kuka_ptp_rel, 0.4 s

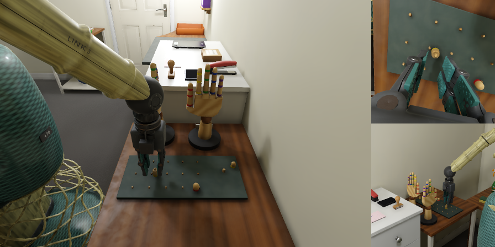R joints 155 18 23 124 -38 -44 136, 591 -139 73, 1 0 -100, 100 -4 1, 29. Torso joints 422. Base. Camera 674 -525 506, 2 81 -58, 100 -1 2

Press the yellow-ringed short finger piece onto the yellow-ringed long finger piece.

PTP_REL {A1 -1.77, A2 -1.41, A3 -1.15, A4 0.61, A5 -0.70, A6 3.22, A7 0.43}
